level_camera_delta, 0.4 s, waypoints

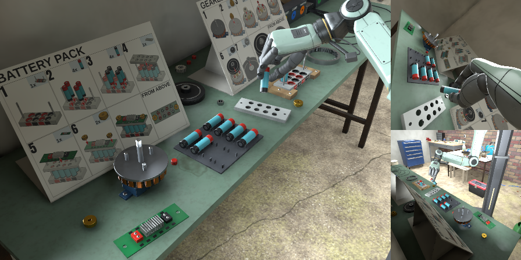R 191 510 932, -40 90 21, -91 -36 -19, 5, tips 20 40 148, 21 74 150, 8 54 76, -14 52 67. Base. Camera 642, -1 60 80, 100 1 0

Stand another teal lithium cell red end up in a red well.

R538487546529481501495t502513497i502488496m500500500r500500500 B500500500
